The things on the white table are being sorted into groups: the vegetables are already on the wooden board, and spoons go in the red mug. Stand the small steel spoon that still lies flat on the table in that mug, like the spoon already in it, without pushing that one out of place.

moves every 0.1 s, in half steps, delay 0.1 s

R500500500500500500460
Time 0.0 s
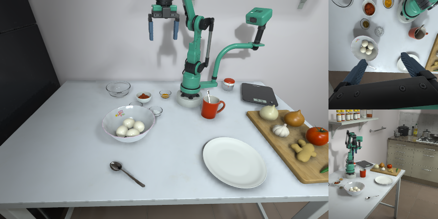C535 R499535407500600500597500525076

R497506493499498502460
R493514481499494502460
R485526463498488503460
R475540445496482507468
R471554433495478511500
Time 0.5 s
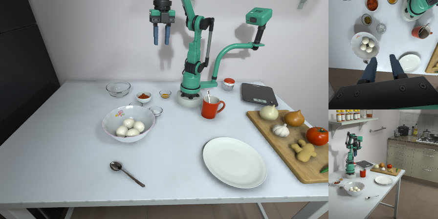C535 R496539402498600499595502531018

R469564425495476511500
R467568424494478510500
R468570426495478509500
R468574426495478509500
R469576427495480509500
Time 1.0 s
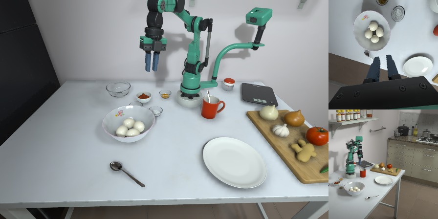C535 R488557382490599493586512550014

R470576430495480509500
R471576433495480509500
R471578436495482509500
R473580437495482509500
R473580437498482508500
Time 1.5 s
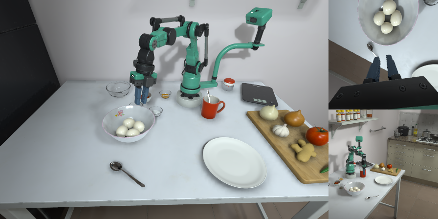C535 R480578364484598486574521563014

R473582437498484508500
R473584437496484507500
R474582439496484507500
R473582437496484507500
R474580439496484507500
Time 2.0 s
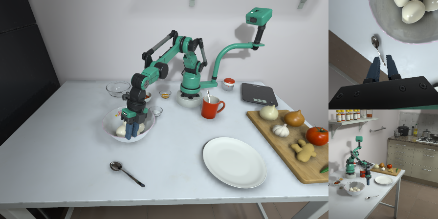C535 R473600347480596481562527573014

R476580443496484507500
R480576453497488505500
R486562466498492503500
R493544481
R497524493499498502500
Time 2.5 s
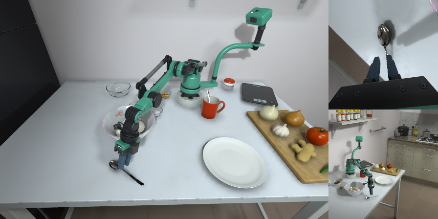C535 R467619335478595476552532579014

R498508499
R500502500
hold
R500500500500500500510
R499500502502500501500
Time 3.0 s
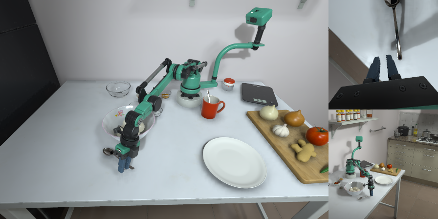C535 R467622334478594476552533579014

R500500504505498503500
R499500506511494509500
R498498511517490515500
R497498512519488519500
R496500514522486521500
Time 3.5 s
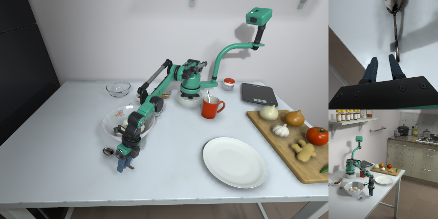C535 R467621337469594484543528586024

R495500516524484522500
R497498517524484522500
R497500517523486523500
R497500517523486523500
R497500517524486522500
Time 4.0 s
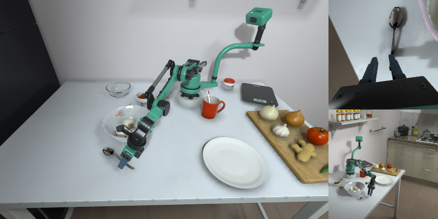C535 R466621341451587499526515595024

R496502518524486522500
R495508516521486520500
R497516512519488519500
R499522509513492513500
R499524506507496507500
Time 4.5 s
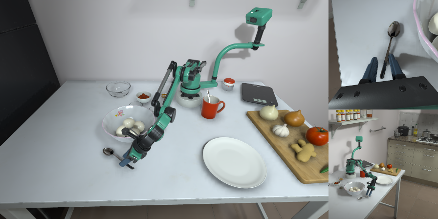C535 R465624344438578508514502599024

R499516502
R500508500
hold
R500500500500500500497
hold
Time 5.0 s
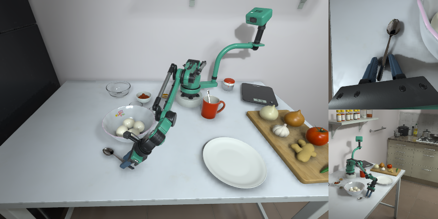C535 R465627345436577508513500599024

hold
R500500500500500500496
R500500500500500500497
hold
R500500500500500500497
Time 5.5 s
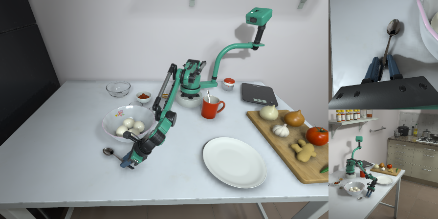C535 R465626345436576508513500599018

hold
R500500500500500500497
hold
R500500500500500500497
hold
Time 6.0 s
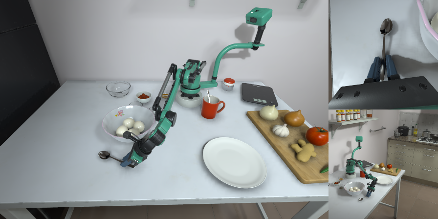C535 R465626345436576508513500599010

R500500500500500500497
hold
hold
hold
R504492500498500499500
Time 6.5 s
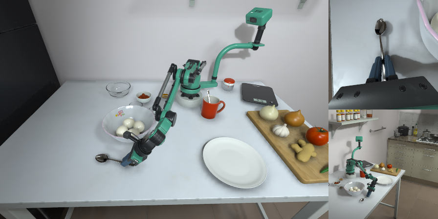C535 R465626345436576508513500599008

R512484500496498500500
R526480499490498501500
R541482502484496500500
R549490504477494500500
R551498505472494499500
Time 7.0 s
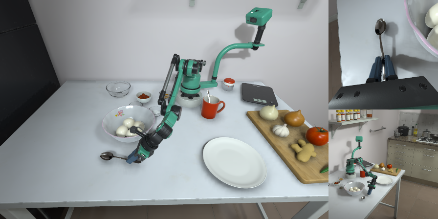C535 R471623345436577500511509599008

R549504504475494499500
R543510503479496499500
R527514502487498499500
R513514501493498500510
hold
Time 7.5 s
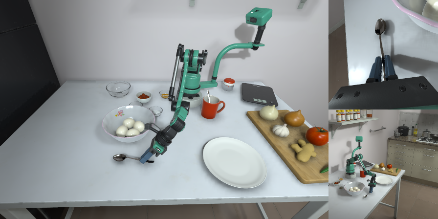C535 R481625346437576483507528596008

hold
R500500500
hold
hold
hold
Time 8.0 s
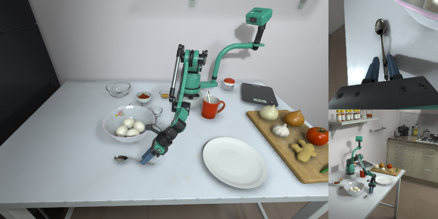C535 R482625346437575482506528596018

R500500500504502500500
R500500500508502502500
R500500500513504506500
R500500500516506508500
R500502500522508511500
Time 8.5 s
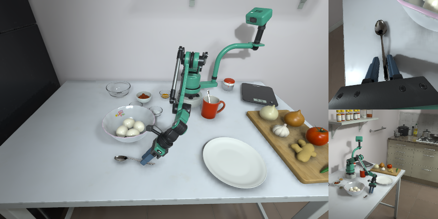C535 R482625346434575489508521597018

R501504498525508513500
R501504498524508510500
R500502500521508508500
R500502500515506507500
R500502500509504505500
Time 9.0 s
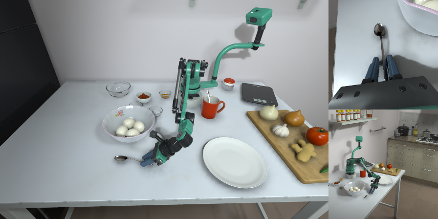C535 R482626346428569509514502599018

hold
hold
hold
R496500500
R492502502500500500495
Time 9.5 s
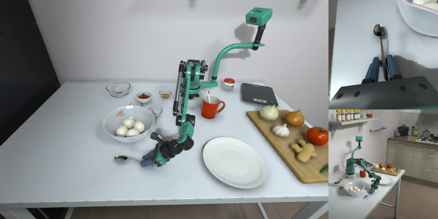C535 R482626346427567511515500599018

hold
hold
hold
R498500499500498500496
hold
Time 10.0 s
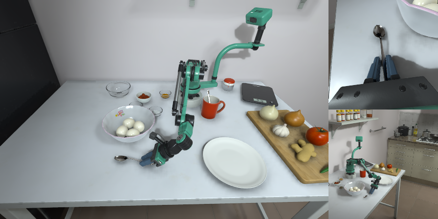C535 R481626346427567511515500599008

R500500500500500500497
hold
R501500498
R505492489
R512480480501500498500
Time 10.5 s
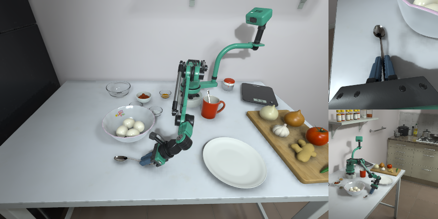C535 R481626345427567511515500599007

R532460478501498491500
R552442485501494482500
R568430504503492476500
R574428529505492473500
R573432545504490470500
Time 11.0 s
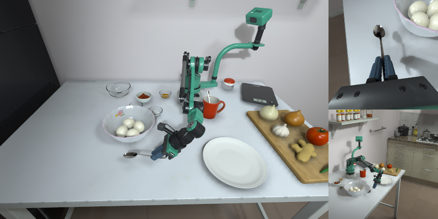C535 R495611345438578509509496599007

R574436555504490470500
R575440562504490470500
R572446567504492470500
R571448571505492468500
R572448574507490469500
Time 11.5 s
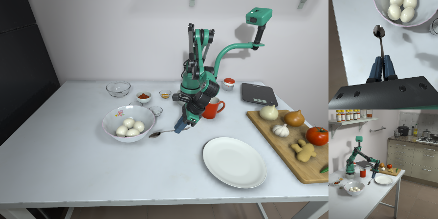C535 R513596359459591508500491600007

R574450575507490469500
R574452578505490468500
R571456579505492468500
R572460581505492468500
R571462583505490468500
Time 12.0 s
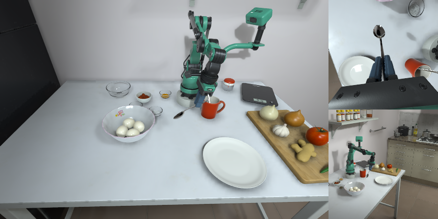C535 R534583382489599510487488598007

R571464583504490470500
R570468580504492470500
R570470580504492470500
R569474579506492471500
R561478572505492473500
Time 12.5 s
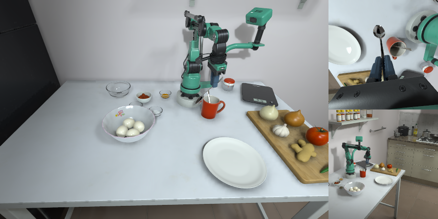C535 R553574404515598514475490596007

R547484557504494479500
R531490538504496486500
R516496519502498492500
R506498506
hold
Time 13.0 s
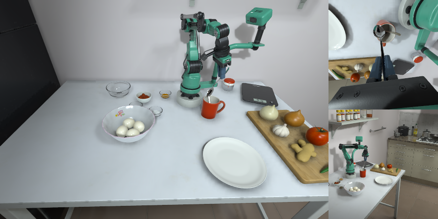C535 R561572413526595517471491595007

hold
R502500504502496497500
R507498511502490492500
R513496522506482487500
R517494529508476484500
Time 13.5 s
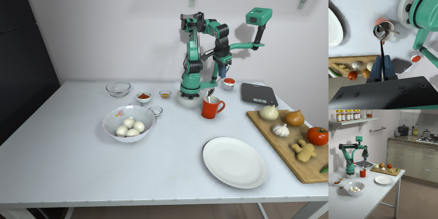C535 R562572416529593521464491593007

R520496533508472479500
R519500535508470479500
R515514530508472479500
R511534523509474482500
R504558512506482487500
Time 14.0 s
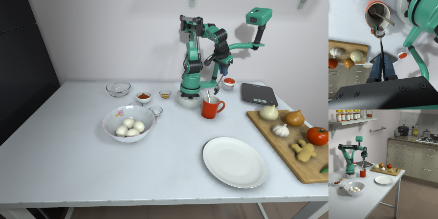C535 R566573423538586535442493581007

R501576503
R498582499
R498580499
R499566502
R500552500
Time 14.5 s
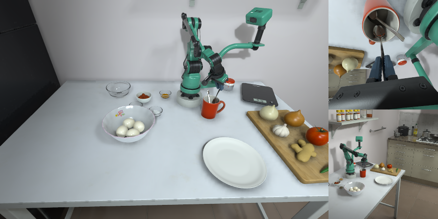C535 R566595424540583539437494578007

R500534500
R500522500
hold
hold
R500500500
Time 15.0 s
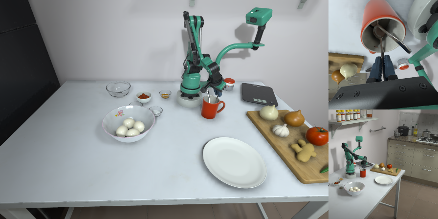C535 R566600424539583538437494578007

hold
R500500500500500500517
hold
hold
hold
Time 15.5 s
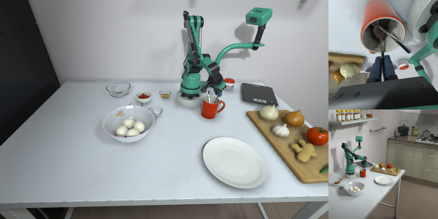C535 R566600424539584538437494578017

hold
hold
hold
R498492496
R494482494
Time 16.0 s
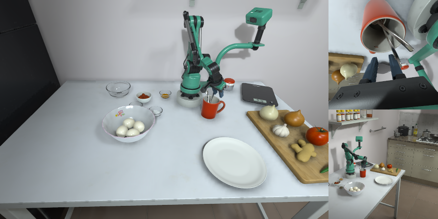C535 R566599424539584538437494578024

R491468492
R490456489500500500540
R486442484500500500540
R481432481500500500540
R479428480500500500540
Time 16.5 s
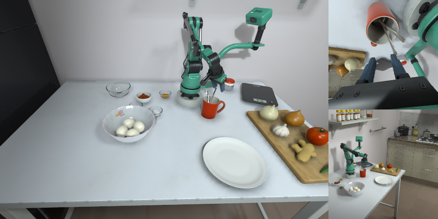C535 R563588421539584538437494578043

R483432482500500500522
R487448487
R491466492
R496484495
hold
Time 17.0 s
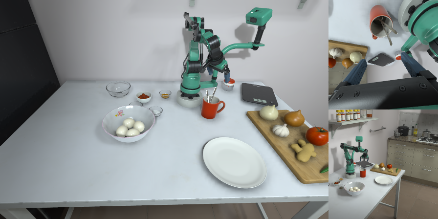C535 R560574417539584538437494578076

R500500500
hold
hold
hold
hold
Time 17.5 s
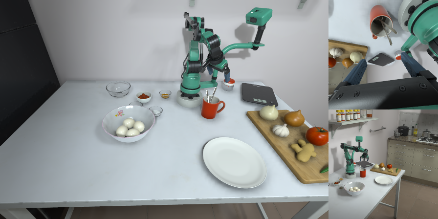C535 R560574417539584538437494578076

hold
hold
hold
hold
hold
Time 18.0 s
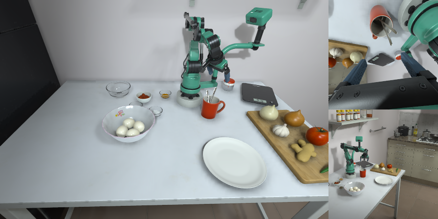C535 R560574417539584538437494578076

hold
hold
hold
hold
hold
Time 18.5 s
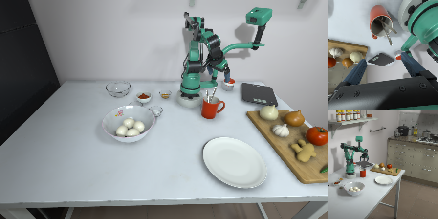C535 R560574417539584538437494578076

done
